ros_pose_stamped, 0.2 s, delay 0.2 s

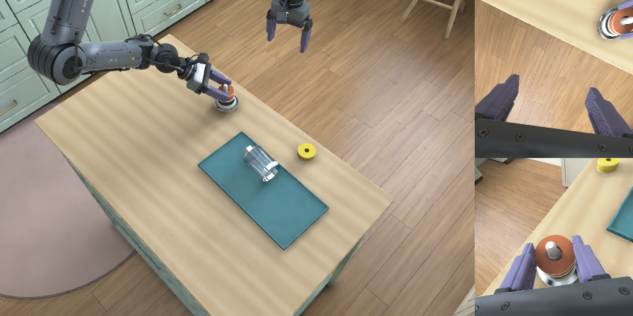R 237 -167 78, 75 27 -61, 34 -94 0, 51. L 387 -51 233, 3 -7 -100, -99 11 -3, 94. Base. Camera 658 -922 1036, -25 48 -84, 91 42 -3
right_pose: {position: {x: 0.2366, y: -0.1668, z: 0.0775}, orientation: {x: -0.883, y: -0.154, z: -0.437, w: 0.077}}
right_gripper: {position: 0.0513}
left_pose: {position: {x: 0.3874, y: -0.0513, z: 0.2332}, orientation: {x: 0.666, y: -0.745, z: 0.036, w: 0.014}}
left_gripper: {position: 0.0940}
base: {forward: 0.0000, left: 0.0000, turn_left: 0.000}

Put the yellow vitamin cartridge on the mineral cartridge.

right_pose: {position: {x: 0.2369, y: -0.1672, z: 0.0776}, orientation: {x: -0.883, y: -0.155, z: -0.437, w: 0.076}}
right_gripper: {position: 0.0781}
left_pose: {position: {x: 0.3875, y: -0.0514, z: 0.2332}, orientation: {x: 0.666, y: -0.745, z: 0.036, w: 0.014}}
